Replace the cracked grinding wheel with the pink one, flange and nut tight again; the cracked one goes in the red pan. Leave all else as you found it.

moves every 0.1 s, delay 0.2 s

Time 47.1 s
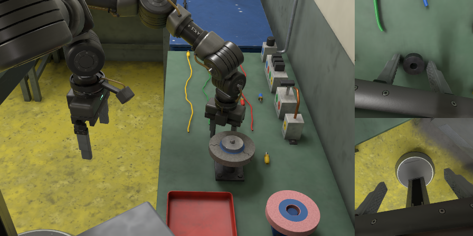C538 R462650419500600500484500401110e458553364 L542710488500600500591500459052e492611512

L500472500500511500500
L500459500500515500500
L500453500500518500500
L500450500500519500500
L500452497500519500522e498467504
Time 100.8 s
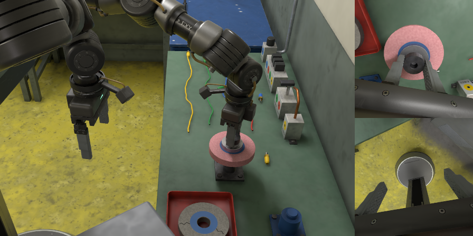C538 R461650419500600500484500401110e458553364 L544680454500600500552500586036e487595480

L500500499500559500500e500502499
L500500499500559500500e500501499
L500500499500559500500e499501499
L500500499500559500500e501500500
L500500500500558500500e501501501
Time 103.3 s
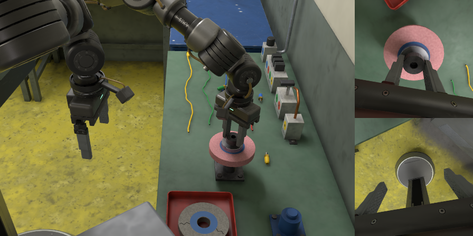C538 R461650419500600500484500401110e457553363 L544680454500600500432500574036e487590483

hold
L500500499500477500510
L500500499500454500500
L500500499500442500500e501518494
L499500500500441500500
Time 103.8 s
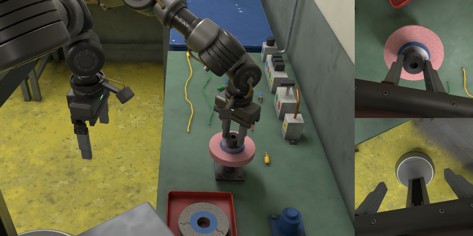C538 R461650419500600500484500401110e457553363 L544680454500600500420500560045e487590483

L499500501500441500500
L500500501500441500500
L499500500500441500500e496511492
L499500500500442500500e498506496
L500500500500442500500e500501499
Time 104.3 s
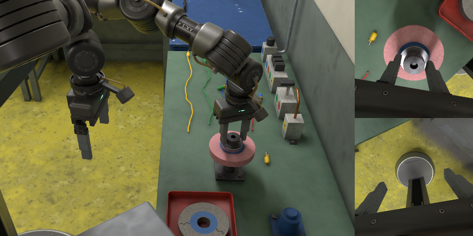C538 R462650419500600500484500401110e457553363 L544680454500600500408500460046e487598479

L500500500500442500500e499500500
L500499500500442500500e500499500
L500500500500442500500e499501499
L500500500500441500500e501499501
L499500500500441500500e500500501
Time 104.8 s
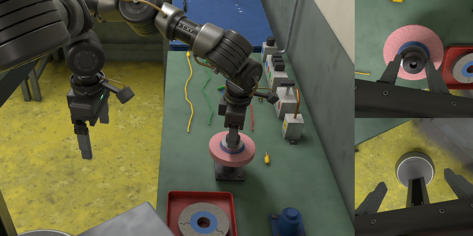C538 R462650419500600500484500401110e457553363 L544680454500600500488500401046e486600478

L500499500500441500500e501499500
L500500500500442500500e501500499
L500500500500441500500e500500500
L500500500500440500500e499502498
L500500500500441500500e500500500
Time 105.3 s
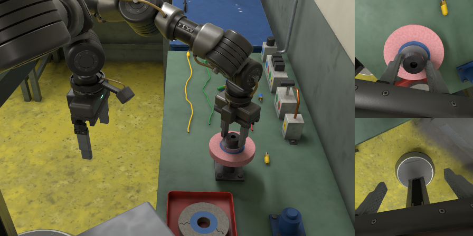C538 R462650419500600500484500401110e457553364 L544680454500600500579500439046e486600478

L499500500500442500500e501499501
L500499501500442500500e499500500
L500499501500441500500e501499500
L500500500500441501500e500498500
L500500500500441500500e500498501
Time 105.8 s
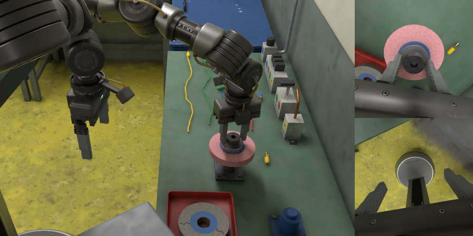C538 R462650419500600500484500401110e457553363 L544680454501600500593500537046e486600478

L499500500500441500500e499501500
L499500500500441500500e499502499
L500500500500441500500e498506494
L500500500500448500487e498505495
L500500500500487500500
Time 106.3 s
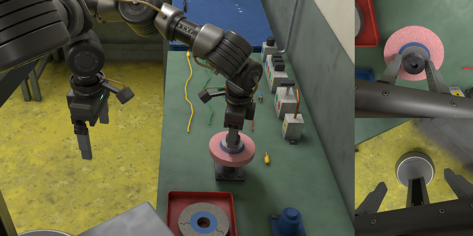C538 R461650419500600500484500401110e457553363 L544680454500600500515500599046e486600478

L500499500500530500500
L500499499500554500500
L500499500500558500500
L500499499499559500495e503488509
L500499499500559500500e501494503
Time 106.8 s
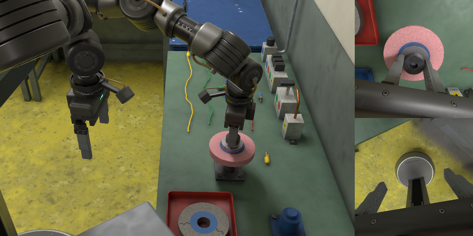C538 R461650419500600500484500401110e457553363 L544680454500600500533500594037e487597479

L500499499500559500500e501497501
L500499499500559500500e500499500
L500499499500559500500e499501499
L500499499500559500500e500502499
L500499499500559501500
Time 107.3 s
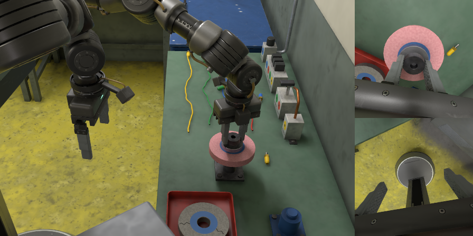C538 R462650419500600500484500401110e457553363 L544680454500600500598500519037e487594482

L500499499500559501500e500499498
L499499499500559500500e500501500
L499499499500558500500e501502500
L499499499500559500500e500501500
L499499499500559500500e500499500
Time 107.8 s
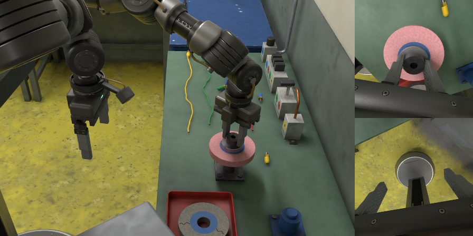C538 R462650419500600500484500401110e457553363 L544680454500600500566500425037e487594482

L499499499500558500500e499499500
L499499499500559501500e500499498
L499499499500559501500e500500498
L499499500500559500500e500501500
L499499500500558500500e500501500
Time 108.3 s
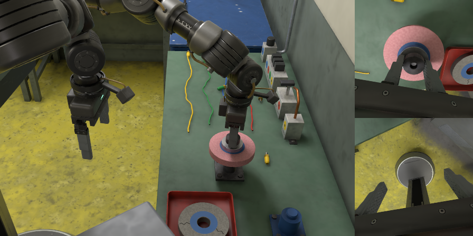C538 R462650419500600500484500401110e457553363 L544680454500600500469500405037e487594482

L499499500500559500500e500501500
L499499500500559500500e500500500
L499499500500559500500e500498501
L499499500500559500500e500499501
L500499500500559500500
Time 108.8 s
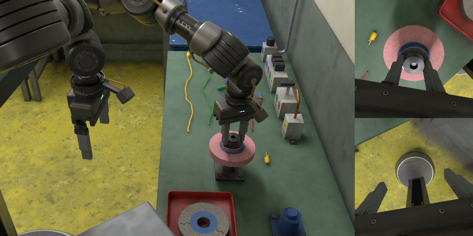C538 R462650419500600500484500401110e457553363 L544681454500600500402500479037e487595481

L500499500500559500500
L500499500500556500500
L500499500500536500500
L500499500500514500500
hold
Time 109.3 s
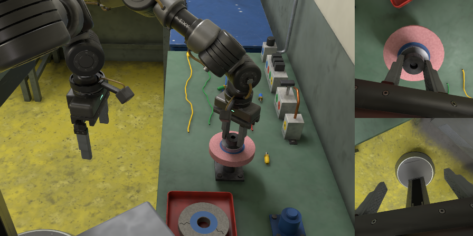C538 R461650419500600500484500401110e457553364 L544681454500600500429500571037e487591483

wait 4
L500498500
hold
hold
L500498500500477500510
L500498500500454500509e500515496
L500498500500442500500
L499499500500441501500
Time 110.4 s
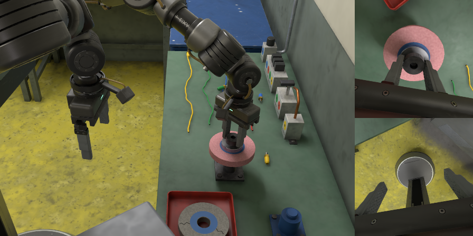C538 R462650419500600500484500401110e457553364 L544681454500600500426500567037e487590483

L499501500500441500500
L499501500500441500500
L499501500500442500500e497511492
L500500500500442500500e498504496
L500500500500441500500e500500500
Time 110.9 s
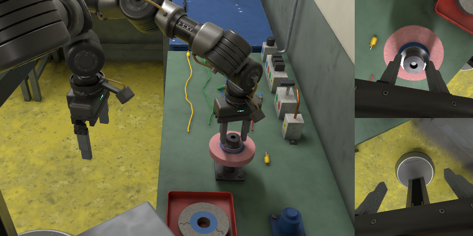C538 R462650419500600500484500401110e457553364 L544680454500600500405500470046e487599479

L500499500500442500500e500499500
L500500500500441500500e500499501
L500500500500442500500e501499501
L500500500500441500500e500499501
L500500500500441500500e500500500
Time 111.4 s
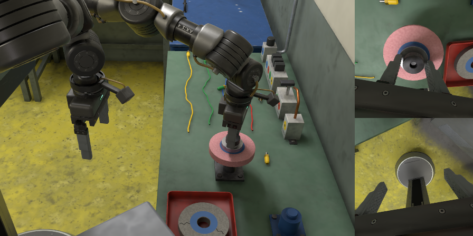C538 R461650419500600500484500401110e457553364 L544680454500600500477500403046e486600478

L499500500500441500500e500501500
L499500500500441500500e499502499
L500499500500441500500e500499500
L500499500500442500500e500498501
L500500500500441500500e499499501
